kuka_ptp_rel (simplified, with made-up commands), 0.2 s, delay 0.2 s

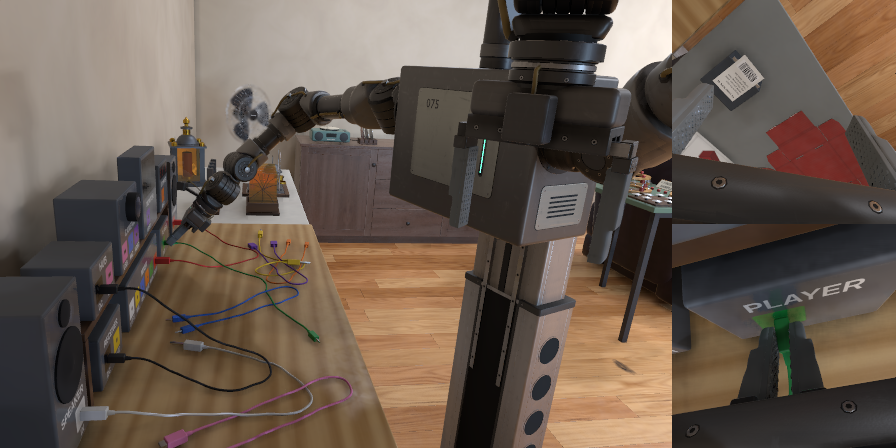R joints 53 84 -97 86 -6 -16 -73, 476 -704 49, 63 -24 -73, -36 -93 0, 11. L joints 152 50 -132 117 -84 36 165, 414 396 414, 0 0 -100, -34 94 0, 110. Torso joints 782. Base. Camera 768 668 534, -49 -82 -29, -86 50 6

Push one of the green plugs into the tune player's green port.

R: PTP_REL {A1 0.00, A2 -0.03, A3 -0.01, A4 -0.07, A5 0.00, A6 0.04, A7 0.01}
R: GRIP(21.7)
SET_base({forward -0.4, left 0.0, turn_left -0.03})
